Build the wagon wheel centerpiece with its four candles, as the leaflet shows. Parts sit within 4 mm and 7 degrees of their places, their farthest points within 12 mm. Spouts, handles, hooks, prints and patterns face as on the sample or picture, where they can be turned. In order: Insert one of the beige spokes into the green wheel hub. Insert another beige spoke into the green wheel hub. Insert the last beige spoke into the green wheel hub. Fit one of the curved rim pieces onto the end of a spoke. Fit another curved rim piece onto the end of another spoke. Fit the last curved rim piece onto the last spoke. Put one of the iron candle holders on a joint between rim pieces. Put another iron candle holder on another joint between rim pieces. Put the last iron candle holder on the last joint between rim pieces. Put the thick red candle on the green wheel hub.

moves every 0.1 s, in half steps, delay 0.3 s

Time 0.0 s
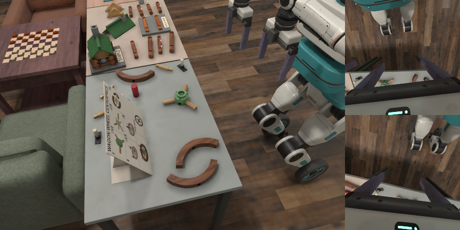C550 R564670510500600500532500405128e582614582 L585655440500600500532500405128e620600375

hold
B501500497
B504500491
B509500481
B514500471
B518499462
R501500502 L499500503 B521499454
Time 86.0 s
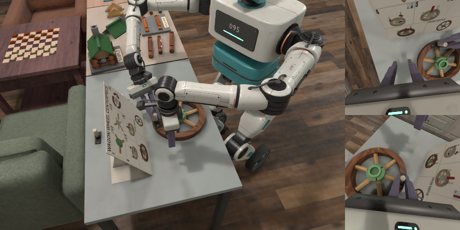C550 R470710426530584454416500445016e453629528 L488692385499600499480500598039e562624374

hold
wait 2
R489482518
R475464541500502500504
R463458564499506498500e505478572
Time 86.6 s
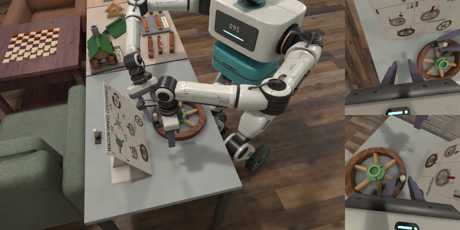C550 R470710426529584454416500446039e453629528 L488692385499600499480500598039e562624374

R455460579497510497500
R450470589497514497500
R446476590495516497500
R439482588495518497500
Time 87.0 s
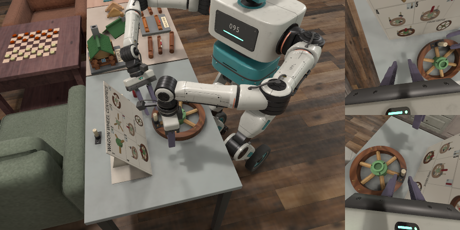C550 R465704434528584453415500448039e454626537 L488692385499600500480500598039e562624374

R431486582494520495500
R420490566492522494500e529506560
R409496551488524495500
R399504525487524498500
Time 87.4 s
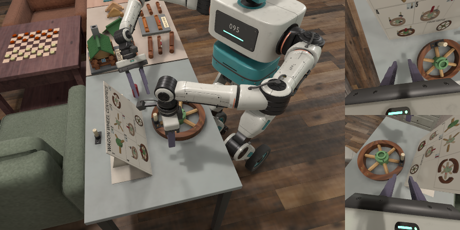C550 R453698454524581447409500459043e460627560 L488692385499600500480500598039e562624374

R393514498486522496500
R395520472484520496500
R404524452485518498500
R414526439485516500500
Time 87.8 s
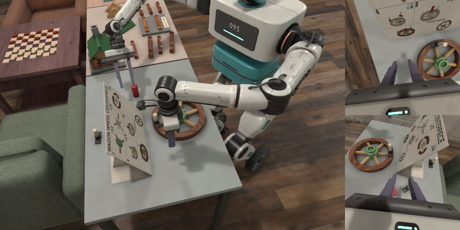C550 R436697465517576438404500473043e464629568 L488692385499600499480500598039e562624374

R425526427485516500500
R441528418485516500500e480534420
R454528412485514500500
R470526409488510502500
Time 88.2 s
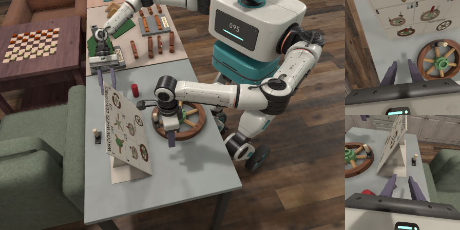C550 R412702457509567426401501488043e458635556 L488692385499600499480501598039e562624374

R482524409490508501500
R492520421492506500500
R500516439494506500500
R501506464
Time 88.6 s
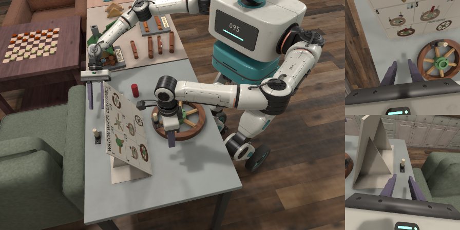C550 R401708438502559419400500498043e455643538 L487692385499600499480501598039e562624374

hold
hold
hold
R505510482
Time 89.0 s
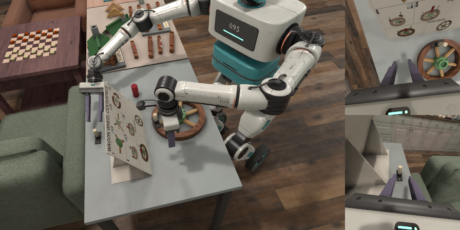C550 R400711425499555416400501501043e456648526 L487692385499600499480500598039e562624374

R512518463
R515520454
R513518454
R509514455
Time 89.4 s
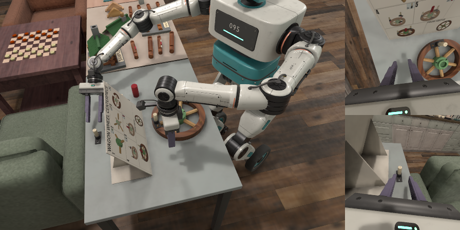C550 R400712424499555416400500502043e456649525 L488692385499600499480500598039e562624374

R507510460
R504504478
hold
hold
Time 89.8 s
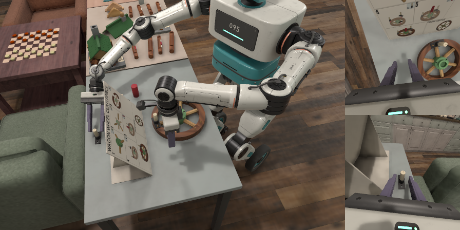C550 R403716413499555416400500501043e458652515 L488692385499600499480500598039e562624374

R500500500500502500460
R500500500500502500460
R498500501500500500460
R498500501500500500463
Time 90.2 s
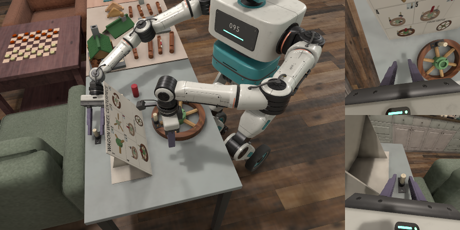C550 R404716411499555416400500501043e459653512 L487692385499600499480500598039e562624374

hold
hold
hold
hold
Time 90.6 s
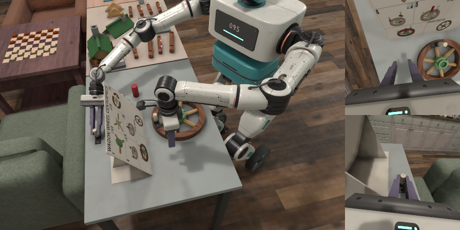C550 R404716411498555416400500502016e459653512 L488692385499600499480500598039e562624374

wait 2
R491486513494490500500
R485470532490482501500
R492452557492480500500
R506438574497480499500
R517436583504482501500
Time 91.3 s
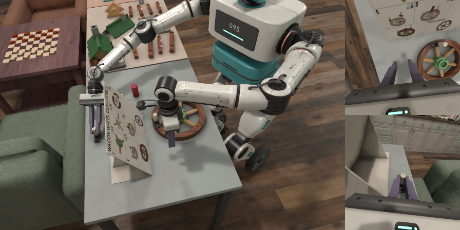C550 R402714413502552415400500497016e459653511 L488692385499600499480500598039e562624374

R530440583507484502500
R539442584509484501500e490442604
R543444585511484501500e495442587
R547446584511482501500
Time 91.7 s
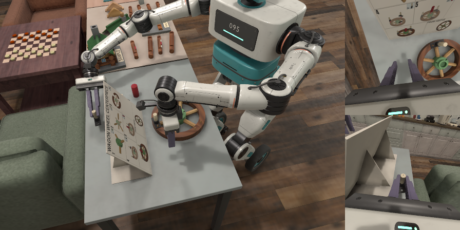C550 R404702429514553416401500484016e456647523 L487692385499600500480500598039e562624374

R553450584509480501500
R565458581509476501500
R575466575509472501500
R590482560506468500500
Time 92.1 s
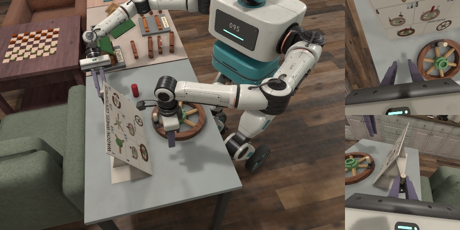C550 R414690448523559423404500472016e455635544 L488692385499600500480500598039e562624374

R602500546504464501500
R608512532500462500500e510498526
R613520520499460498500e507500515
R612522510499462496500e501502504
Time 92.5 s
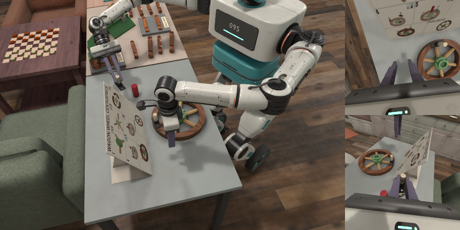C550 R432685462537564433412500452016e460631559 L488692385499600500480500598039e562624374

R612522505497462497500
R611522501496462495500
R610522497496464495500
R609522494496466493500
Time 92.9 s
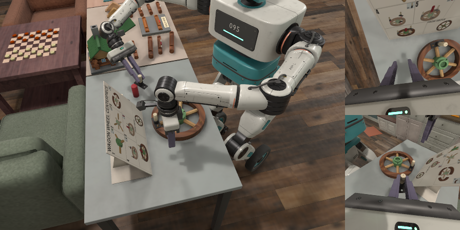C550 R453688466553563444427501431016e462631563 L488692385499600499480500598039e562624374

R609522494496466493500
R601528494498468492500
R589534496498472494500
R564540497499480496500e489514466
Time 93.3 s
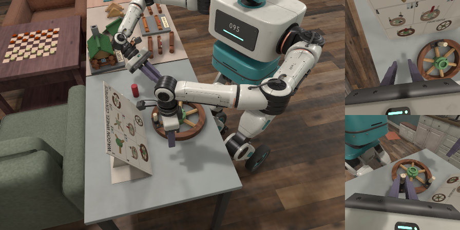C550 R481694465571559461452500412016e460634560 L488692385499600499480500598039e562624374

R541540498499488496500
R520524498
R506508500
hold
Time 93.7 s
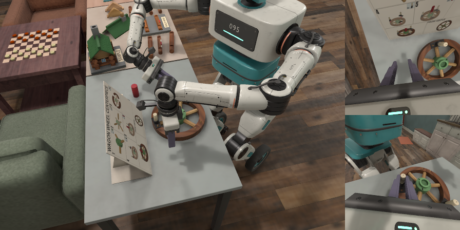C550 R498702464579556475469501405016e457638551 L488692385499600499480500598039e562624374

R498500501
hold
R498504501498502501500
R496508501498504501500
R498512501
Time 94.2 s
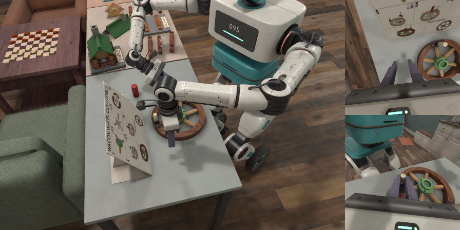C550 R500704464580555476470501405016e457639550 L487692385499600499480500598039e562624374

R499516498
R500518500
R500516500
R500510500
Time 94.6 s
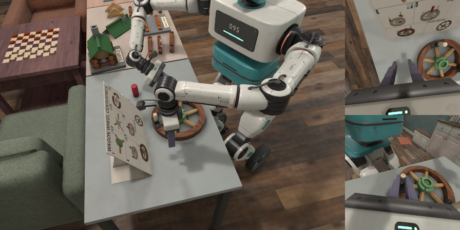C550 R500707464579555474469500405016e457640550 L487692385499600499480500598039e562624374

hold
hold
R498502501500500500523
hold
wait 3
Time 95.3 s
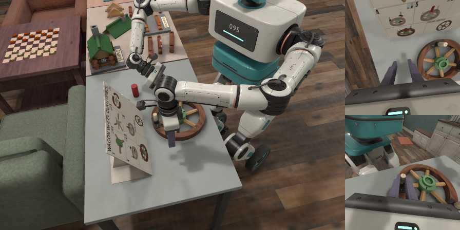C550 R500709464580555474469500405016e457641549 L488692385499600499480500598039e562624374

hold
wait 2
R490480503501502502500
R475462508502504506504
R444464515505508515500
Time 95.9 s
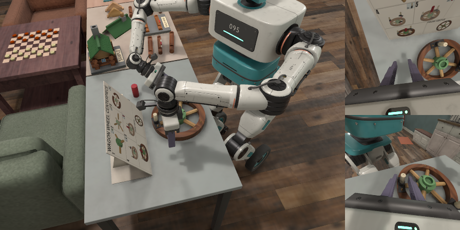C550 R499710464579555474469500405039e457641549 L488692385499600499480500598039e562624374

R417476523508510520500
R404490528509510522500e508470525
R401498526510512524500e505474517
R398504521512512526500e500476506
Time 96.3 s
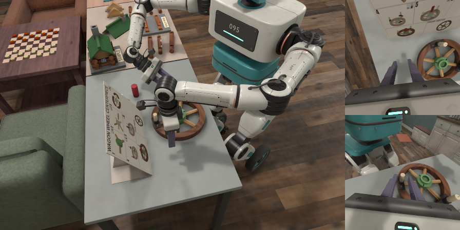C550 R495705465577558473466500406039e458637554 L488692385499600499480500598039e562624374

R395506513514512525500
R394502501514512525500
R395502493512512526500
R397502484514512525500
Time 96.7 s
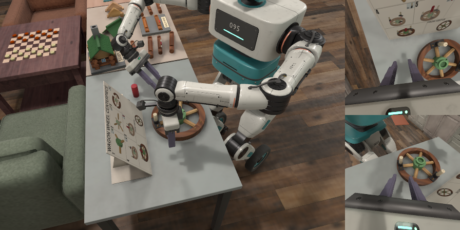C550 R471703472560574471457500410043e459632558 L488692385499600499480500598039e562624374

R399502479513512523500
R404504473513512523500
R412508473513512521500
R432516477512508517500
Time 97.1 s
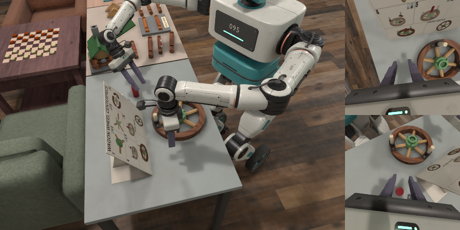C550 R448703471543587475449501414043e457629551 L487692385499600499480500598039e562624374

R455520484508506512500e494498460
R479514492e498496480
hold
R499502498
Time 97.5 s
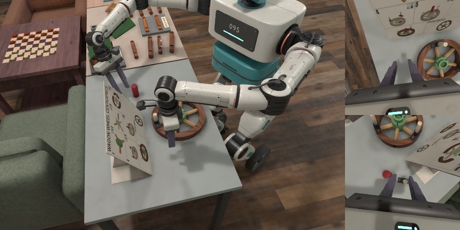C550 R429705466528594481442501419043e454628538 L488692385499600499480500598039e562624374

hold
R500502500
R500516500
R500528500
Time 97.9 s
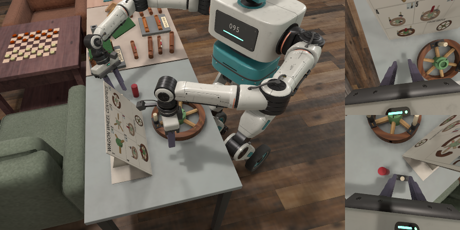C550 R426706465526595482441501420043e454627536 L487692385499600499480500598039e562624374

R500536500
R500538500
R500534500501500502500
R500528500
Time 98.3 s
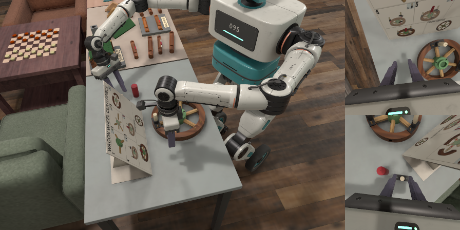C550 R426710465525595482441500420043e454629535 L488692385499600499480500598039e562624374

R502516499
R500506500
hold
R500500500500500500460
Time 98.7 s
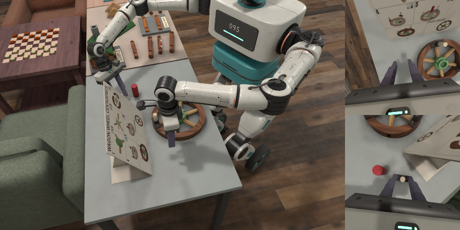C550 R426717465525595482441500419043e454632534 L488692385499600499480500598039e562624374

R500500500500500500460
R500500500500500500460
hold
R500500500500500500478
hold
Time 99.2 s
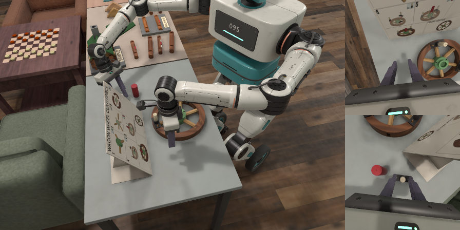C550 R426718465525595482441500419043e454632534 L488692385499600499480500598039e562624374

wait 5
R502472499
R506442498
R517418495
R533410492
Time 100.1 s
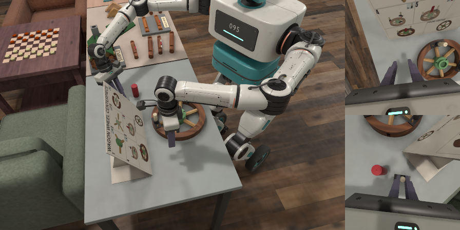C550 R426718465525595482441500419016e454632534 L488692385499600499480500598039e562624374

R557418487e506458525
R578436482e505466524
R592460480e506474519
R600478478
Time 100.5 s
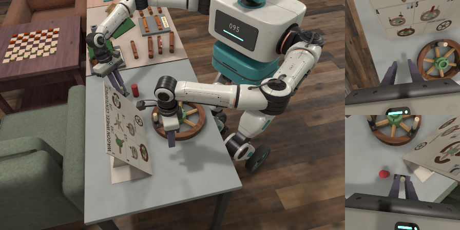C550 R430702464524595482441500420016e454626538 L487692385499600499480500598039e562624374

R603490475
R602496471
R601500467
R601498462
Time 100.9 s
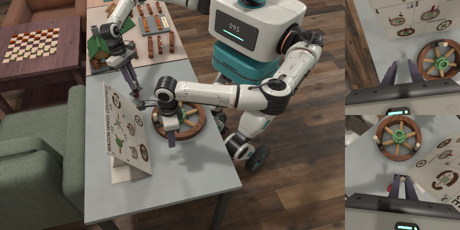C550 R449692459524595482441500420016e455619543 L488692385500600500480500598039e562624374

R598498457499502498500
R594498452e499484442
R593500448e502480430
R589500443e506482423
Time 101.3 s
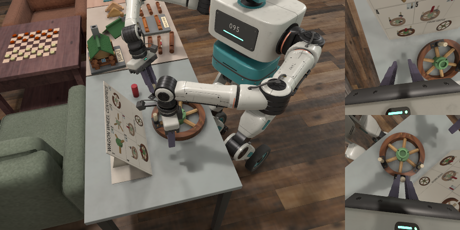C550 R472692452524595482441500420016e455618538 L487692385499600499480500598039e562624374

R586500440
R582502439
R577508439
R572518442
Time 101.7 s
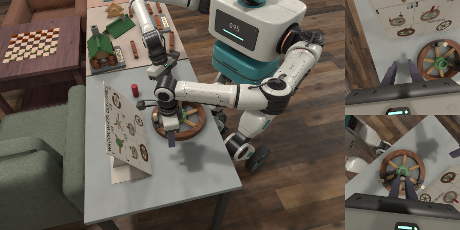C550 R492692440524595482440500420016e455614523 L488692385499600499480500598039e562624374

R562534451
R551546463e523514439
R530550476
R512548490500502500500
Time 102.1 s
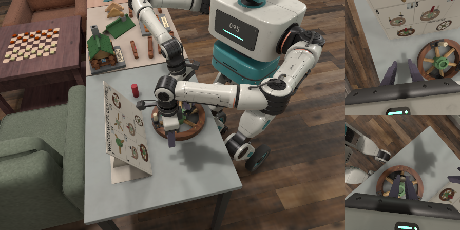C550 R510694426524595482440501420016e459613504 L488692385499600499480500598039e562624374

R501528497
R500508500
hold
hold
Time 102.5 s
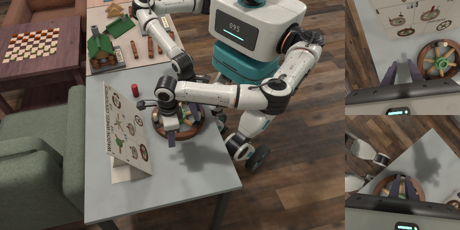C550 R517705421524595482439501420016e463618494 L488692385499600499480500598039e562624374

R499506503498498501500
R499516503
R499522503
R500522500
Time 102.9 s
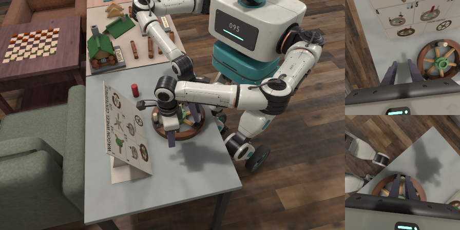C550 R517706421524595482439501421016e463618493 L487692385499600499480500598039e562624374

R500512500
R500502500
hold
hold
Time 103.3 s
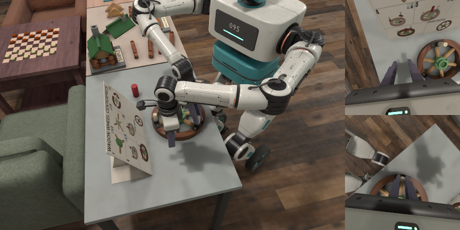C550 R517710421524595482440500420016e463621493 L488692385499600499480500598039e562624374

R500500500500498500523
hold
hold
hold
hold
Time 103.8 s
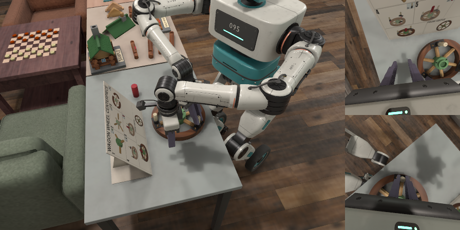C550 R517711421525595482441500420016e463621493 L488692385499600499480500598039e562624374

hold
hold
hold
hold
hold
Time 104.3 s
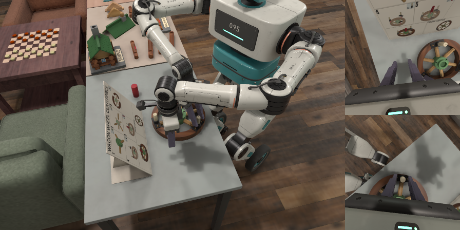C550 R517711421525595482441500420039e463621493 L488692385499600499480500598039e562624374

R479492515501508502500
R453484531503514503518
R431484548506518505500
R418490561506524506500
R411492565507526508500
R411492565509526508500
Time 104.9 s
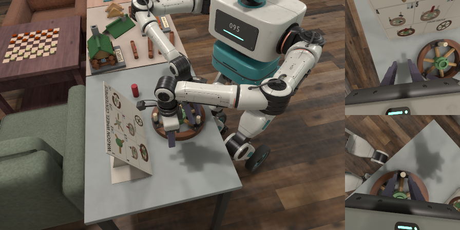C550 R512709424522596481436500423039e461619498 L488692385499600499480500598039e562624374

R411494565511526507500
R411494563511526507500
R411494565510526505500
R409494566510526505500e502492568
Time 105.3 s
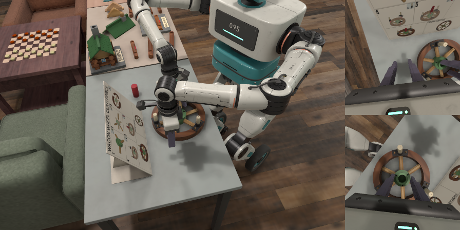C550 R496707436515597482424499435057e456615515 L487692385499600500480500598039e562624374

R412494567510526505500e506492561
R413492564510526505500
R414494562512526505500
R418498561512524505500
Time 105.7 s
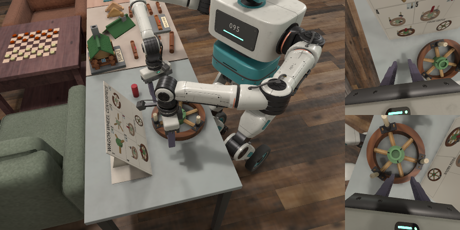C550 R473706453507599487412500453057e455614531 L488692385499600499480500598039e562624374

R421498558509522503500
R427500556509522503500e507498529
R441504547509518501500e504502520
R456504533507514502500e501514516
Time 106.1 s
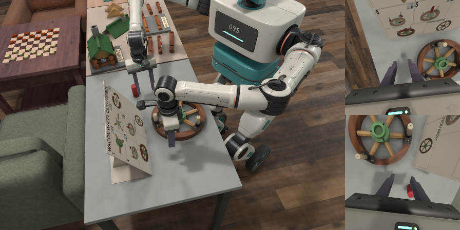C550 R455704467502600494404500472057e457615543 L487692385499600500480500598039e562625374

R474506518e500510506
hold
hold
hold
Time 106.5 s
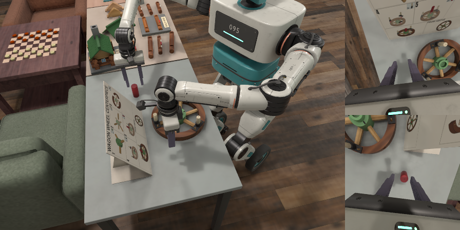C550 R442705478501600500401501485057e458616548 L488692385499600499480500598039e562625374

R500514500
R500530500
R500538500
R500538500
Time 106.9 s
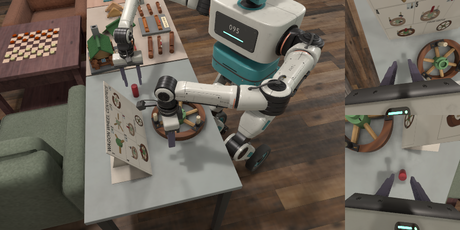C550 R441705478500600500401500486057e458617548 L488692385499600499480500598039e562625374

R500536500
R500530500
R500516500
R500504500
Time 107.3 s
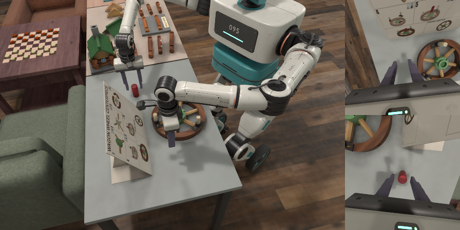C550 R440712478500600500401500486057e457619547 L487692385499600499480500598039e562625374

hold
R500500500500500500460
R500500500500500500460
R500500500500500500460
